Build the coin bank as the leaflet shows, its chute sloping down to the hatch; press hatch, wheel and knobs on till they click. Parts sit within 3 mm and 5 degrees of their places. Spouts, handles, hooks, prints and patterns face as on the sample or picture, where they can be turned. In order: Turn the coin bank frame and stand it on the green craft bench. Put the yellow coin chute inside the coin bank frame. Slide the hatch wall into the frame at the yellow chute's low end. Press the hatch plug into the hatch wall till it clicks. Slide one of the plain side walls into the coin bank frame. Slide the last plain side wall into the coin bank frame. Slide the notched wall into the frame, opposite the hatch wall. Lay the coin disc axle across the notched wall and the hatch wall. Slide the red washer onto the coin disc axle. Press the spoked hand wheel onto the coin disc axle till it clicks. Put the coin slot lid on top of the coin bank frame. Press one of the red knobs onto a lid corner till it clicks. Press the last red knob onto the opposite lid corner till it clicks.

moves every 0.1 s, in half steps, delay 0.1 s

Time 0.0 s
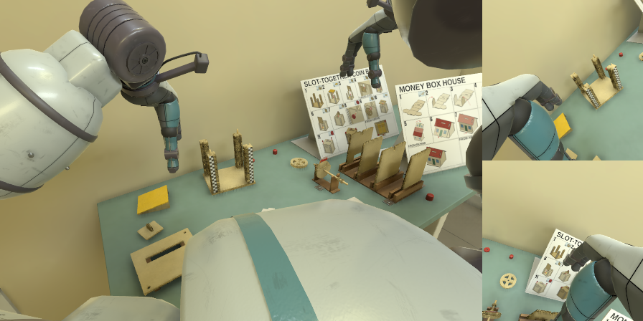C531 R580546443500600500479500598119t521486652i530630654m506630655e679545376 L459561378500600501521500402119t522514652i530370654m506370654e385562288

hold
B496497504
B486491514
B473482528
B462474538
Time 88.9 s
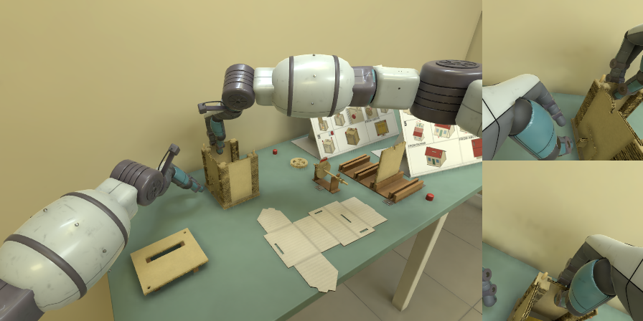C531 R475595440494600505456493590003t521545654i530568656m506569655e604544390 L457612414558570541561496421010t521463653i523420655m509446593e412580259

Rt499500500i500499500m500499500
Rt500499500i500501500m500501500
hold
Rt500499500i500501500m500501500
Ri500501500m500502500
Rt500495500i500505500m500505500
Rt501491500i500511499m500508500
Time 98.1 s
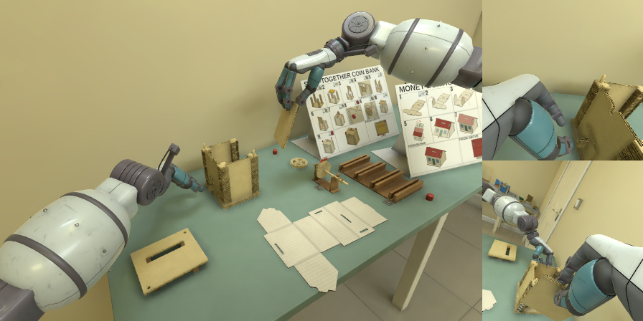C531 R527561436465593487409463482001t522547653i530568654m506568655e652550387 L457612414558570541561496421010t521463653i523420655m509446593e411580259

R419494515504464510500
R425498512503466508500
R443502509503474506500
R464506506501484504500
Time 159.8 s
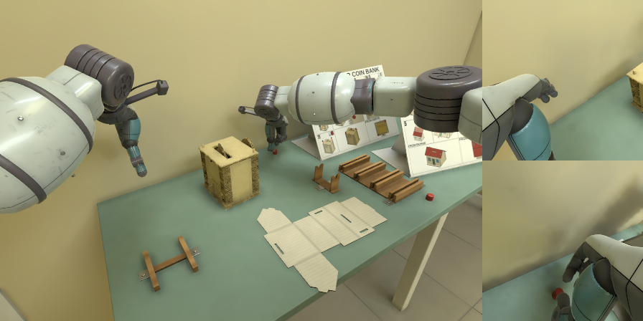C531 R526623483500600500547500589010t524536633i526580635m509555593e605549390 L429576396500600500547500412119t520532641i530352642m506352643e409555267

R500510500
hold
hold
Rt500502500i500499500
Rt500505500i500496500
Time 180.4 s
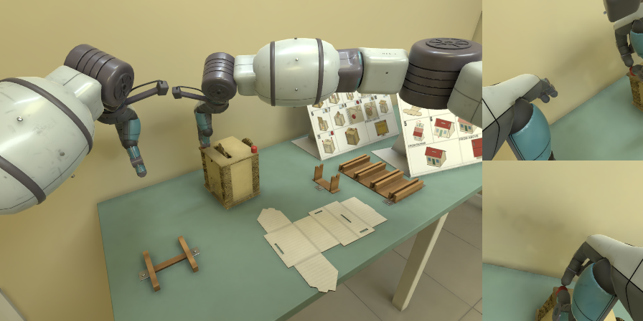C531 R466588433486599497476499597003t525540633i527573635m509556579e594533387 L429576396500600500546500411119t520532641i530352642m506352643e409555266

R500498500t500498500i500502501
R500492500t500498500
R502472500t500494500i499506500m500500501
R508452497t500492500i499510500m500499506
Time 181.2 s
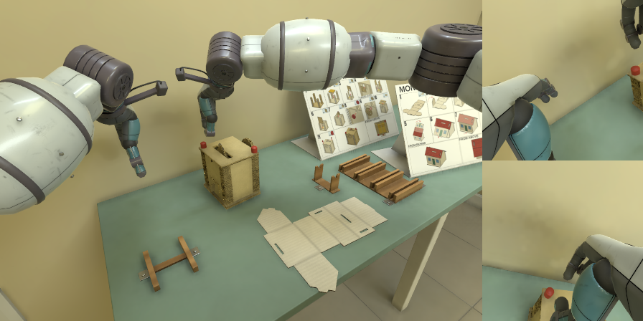C531 R474574430486599497476499597024t524527633i525588635m509554589e605524388 L428576396500600500546500411119t520532641i530352642m506352643e409555266

R554450483e553474500 Le500498500
R533468489
R515488493
hold
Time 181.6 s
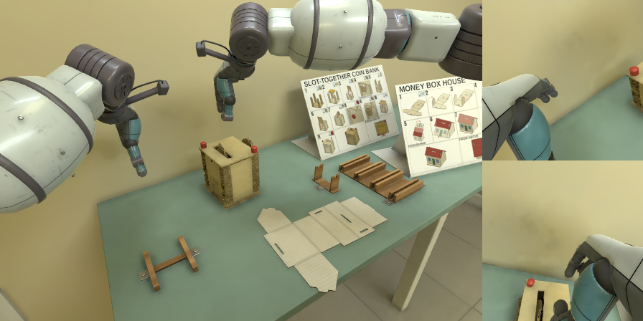C531 R484564427486599497476499597027t524525633i525591635m509555592e613520388 L429576396500600500546500411119t520532641i530352642m506352643e409555266

hold
hold
hold
hold
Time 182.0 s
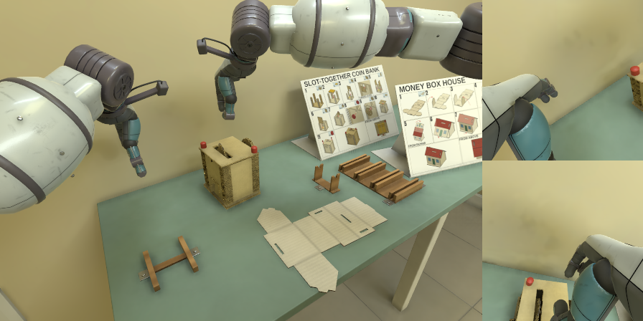C531 R484564427486599497476500597027t524525633i525591635m509555592e613520388 L429576396500600500546500411119t520532641i530352642m506352643e409555266

hold
hold
hold
hold
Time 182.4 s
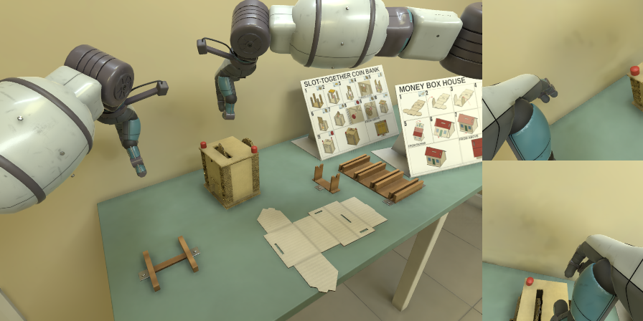C531 R484564427486599497476500597027t524525633i525591635m509555592e613520388 L429576396500600500546500411119t520532641i530352642m506352643e409555266

hold
hold
hold
hold
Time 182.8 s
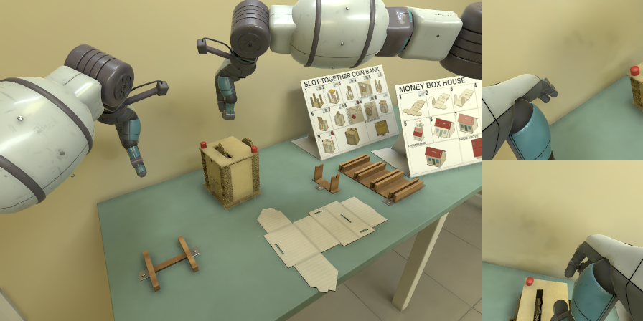C531 R484564427486599497476500597027t524525633i525591635m509555592e613520388 L429576396500600500546500411119t520532641i530352642m506352643e409555266

done
